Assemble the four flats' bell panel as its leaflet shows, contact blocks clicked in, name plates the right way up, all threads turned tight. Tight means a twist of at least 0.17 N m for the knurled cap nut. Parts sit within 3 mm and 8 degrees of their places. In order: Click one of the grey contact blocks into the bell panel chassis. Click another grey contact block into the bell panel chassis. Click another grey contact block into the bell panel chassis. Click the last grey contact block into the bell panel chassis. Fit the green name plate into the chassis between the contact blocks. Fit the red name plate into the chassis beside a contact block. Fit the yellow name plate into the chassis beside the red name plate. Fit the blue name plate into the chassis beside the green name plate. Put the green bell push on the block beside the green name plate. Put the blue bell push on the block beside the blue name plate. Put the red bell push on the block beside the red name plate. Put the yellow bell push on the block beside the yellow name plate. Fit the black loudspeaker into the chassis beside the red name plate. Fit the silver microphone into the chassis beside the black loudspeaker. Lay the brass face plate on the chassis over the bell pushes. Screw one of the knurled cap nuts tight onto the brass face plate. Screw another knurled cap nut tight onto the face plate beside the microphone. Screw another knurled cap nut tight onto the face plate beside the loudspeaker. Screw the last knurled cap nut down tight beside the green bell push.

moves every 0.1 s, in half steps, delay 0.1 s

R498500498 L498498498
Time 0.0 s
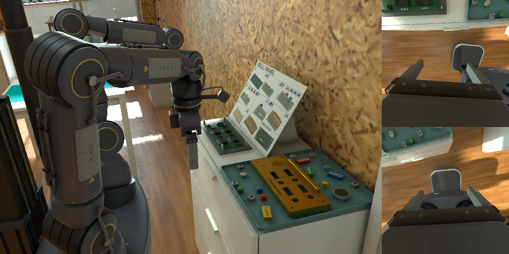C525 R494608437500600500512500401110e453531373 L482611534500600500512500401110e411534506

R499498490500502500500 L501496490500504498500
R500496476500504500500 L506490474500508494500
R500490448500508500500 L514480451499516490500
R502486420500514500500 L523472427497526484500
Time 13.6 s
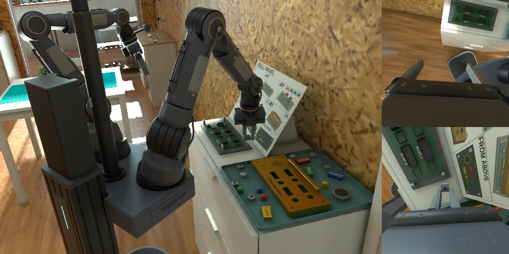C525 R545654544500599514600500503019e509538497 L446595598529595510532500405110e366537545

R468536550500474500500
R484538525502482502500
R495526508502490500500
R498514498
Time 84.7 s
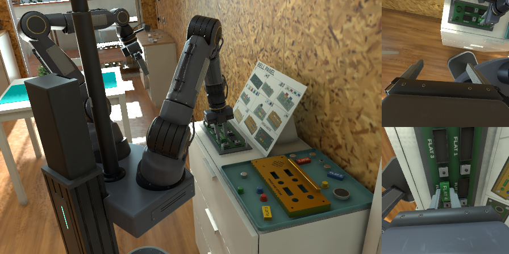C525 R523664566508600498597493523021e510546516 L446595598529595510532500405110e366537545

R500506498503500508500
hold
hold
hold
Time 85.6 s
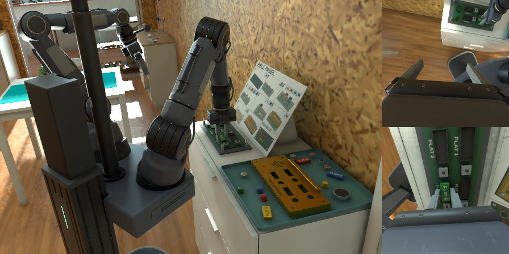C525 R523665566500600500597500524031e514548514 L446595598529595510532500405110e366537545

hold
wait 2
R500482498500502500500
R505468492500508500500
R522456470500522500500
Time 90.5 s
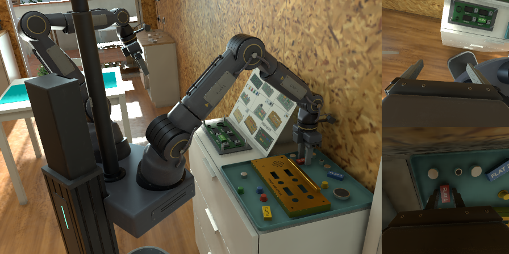C525 R594667517500600500527500404033e537558498 L446595598529595510532500405110e366537545

R498498500
hold
hold
hold
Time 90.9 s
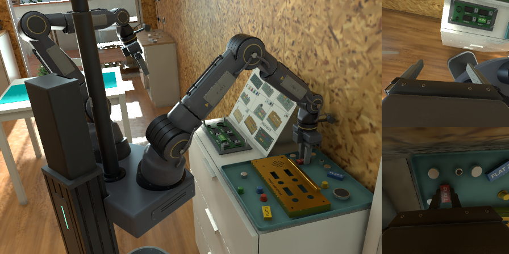C525 R594667517500600500528500404021e537558498 L446595598529595510532500405110e366537545

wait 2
R498484500
R494466498
R473444492
R445436482
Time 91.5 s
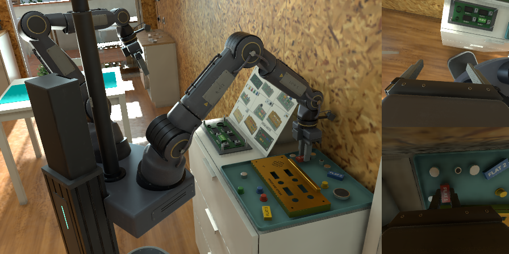C525 R593663517500600500528500404021e536556497 L446595598529595510532500405110e366537545

R420446476
R402468473
R391488486
R391496506
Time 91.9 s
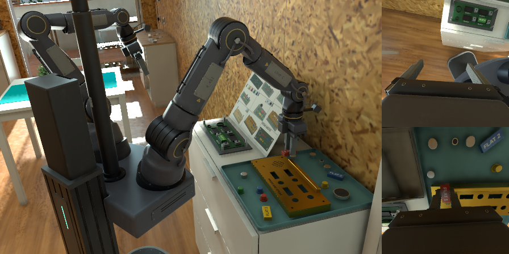C525 R577654513500600500528500404021e524545490 L446595598529595510532500405110e366537545

R399498537500494500500
R413498564500484500500e465484516
R426498585500466502500
R439500594500448502500
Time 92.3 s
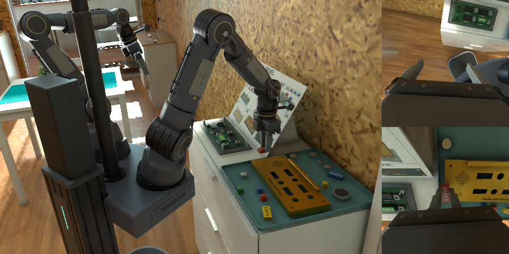C525 R557654522501600500535500406021e515539488 L446595598529595510532500405110e366537545

R447500598500440500500
R452498603500438500500
R456498603502440500500
R460498603502440500500
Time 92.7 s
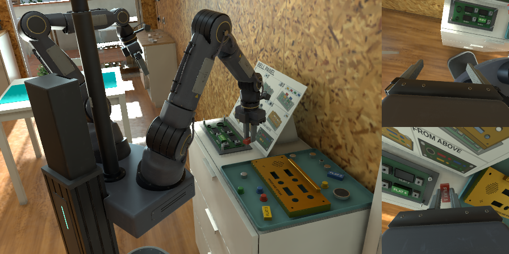C525 R547654542500600499570499429021e513540496 L446595598529595510532500405110e366537545

R462500606502440500500
R464500606500440500500
R464502606500440500500
R464502604500440500500
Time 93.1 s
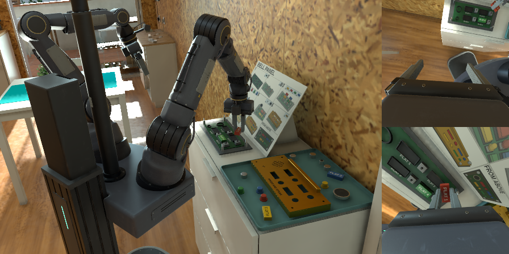C525 R540654564500600500593500464021e514544508 L446595598529595510532500405110e366537545

R464506604502440500500
R465510600502442500500
R470514586502448500500
R475518568502458500500
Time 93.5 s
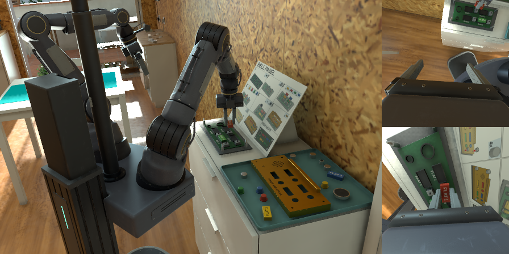C525 R532656585500600500600500506021e515552521 L446595598529595510532500405110e366537545

R487520541502472500500
R495518518500484500500
R498510504
hold
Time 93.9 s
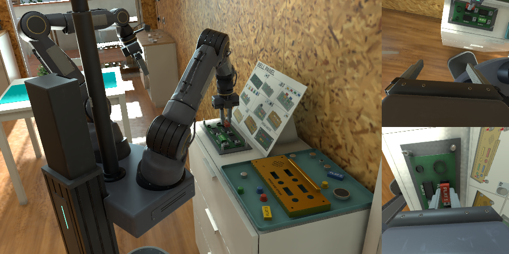C525 R530660593500600500597500524021e516559528 L446595598529595510532500405110e366537545

R500500498
hold
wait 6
R500498496
hold
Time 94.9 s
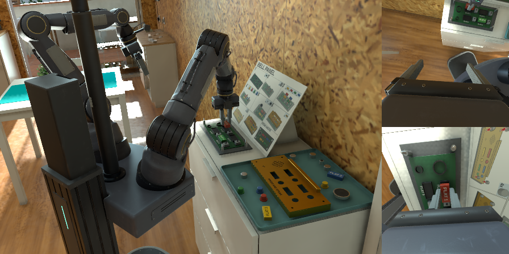C525 R530660593500600500597500524021e516559529 L446595598529595510532500405110e366537545

hold
hold
R500498498
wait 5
R502508498499500488500
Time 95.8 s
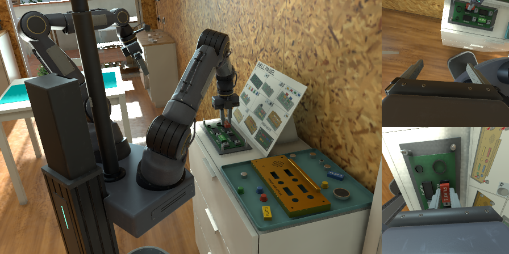C525 R530660593500600500597500524021e516559528 L446595598529595510532500405110e366537545

R502516496498500478500
R498516496497500482500
R500510496
R502506498
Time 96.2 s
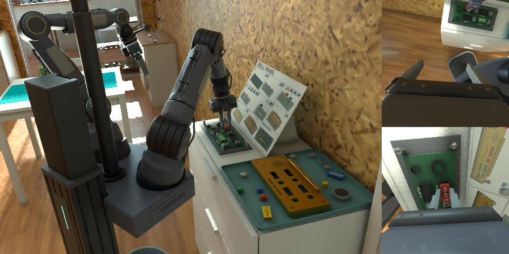C525 R530663593510599498597490523021e511558531 L446595598529595510532500405110e366537545

R500504498
R494502502
R492500501
R492502501501500510500
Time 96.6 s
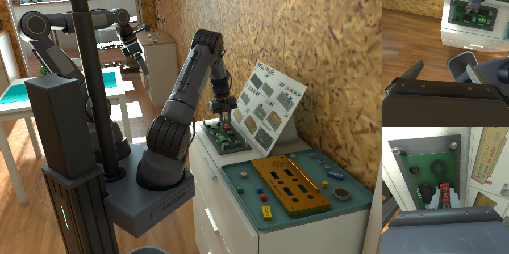C525 R530664593511599498597490523021e511559532 L446595598529595510532500405110e366537545

R498502500505500520500
R500504500505500518500
R500504498
hold
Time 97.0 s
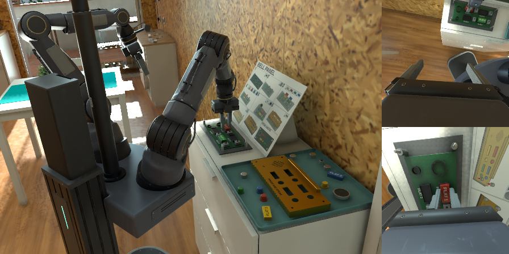C525 R530664593501600500597499523021e516560530 L446595598529595510532500405110e366537545

R500502498
R500502498500500502500
hold
hold
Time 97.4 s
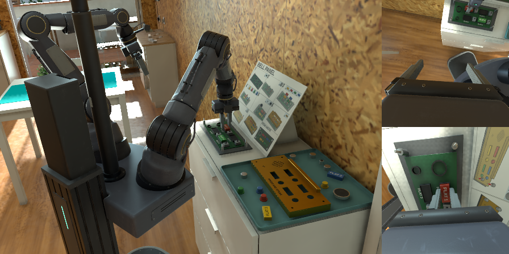C525 R530664593500600500597500524021e516561530 L446595598529595510532500405110e366537545

R500500498500500498510
R500500498500500500508
hold
R500498498
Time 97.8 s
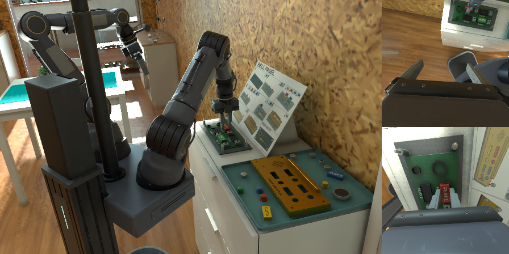C525 R530665593500600500597500524029e516561530 L446595598529595510532500405110e366537545

hold
hold
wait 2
R500484498
R501468490
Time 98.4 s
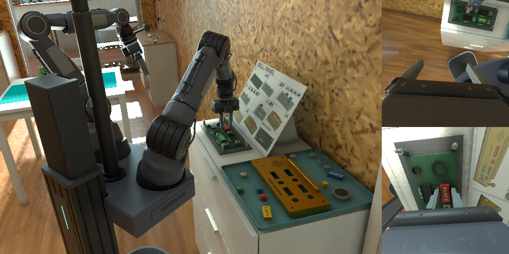C525 R530664593500600500597500524029e516561530 L446595598529595510532500405110e366537545

R503456460502504500500
R507458424500506500505
R511466399500508500500
R512478391500506500500
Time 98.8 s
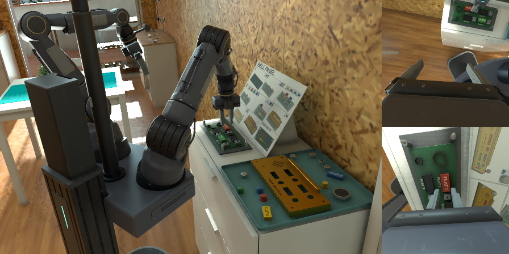C525 R531657586500600500598500521029e516554522 L446595598529595509532500405110e366537545

R512486387500506500500
R512492389500506500500
R512496387498508500500
R512498387498506500500
